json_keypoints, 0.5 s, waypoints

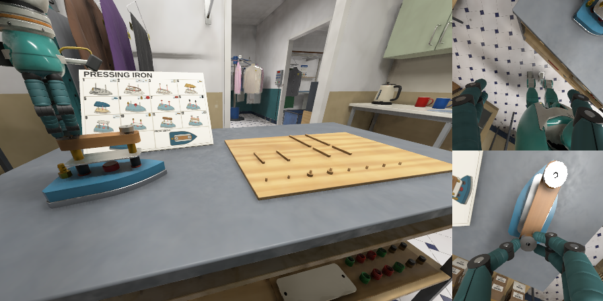R 585 -103 139, 4 1 -100, -99 14 -4, 18, tips 0 -19 145, 12 16 145, -12 16 145. L 338 155 307, 0 0 -100, 0 -100 0, 126, tips 0 75 145, 12 -74 147, -12 -74 147. Base. Head -52 23. Camera 165 -72 213, 57 -72 -39, -78 -62 0
{"right": {"points": [580.0, -105.1, 259.2, 603.4, -106.1, 140.0, 565.9, -100.6, 138.7], "thumb": [0.0, -18.9, 145.3], "index": [11.5, 16.1, 145.4], "middle": [-11.5, 16.3, 145.3]}, "left": {"points": [338.8, 155.7, 427.5, 338.4, 82.1, 307.8, 338.5, 228.2, 307.2], "thumb": [0.0, 75.1, 145.4], "index": [11.5, -74.0, 146.6], "middle": [-11.5, -74.0, 146.6]}, "base": [0.0, 0.0, 0.000], "head": [-0.901, 0.401]}

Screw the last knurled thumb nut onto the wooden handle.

{"right": {"points": [577.9, -106.7, 259.3, 586.7, -115.5, 139.4, 577.9, -93.7, 139.5], "thumb": [0.0, -8.1, 141.5], "index": [11.5, 10.0, 143.5], "middle": [-11.5, 9.8, 143.2]}, "left": {"points": [338.3, 155.5, 427.5, 338.0, 82.0, 307.8, 338.0, 228.1, 307.2]}, "base": [-0.1, -0.1, 0.000], "head": [-0.899, 0.400]}
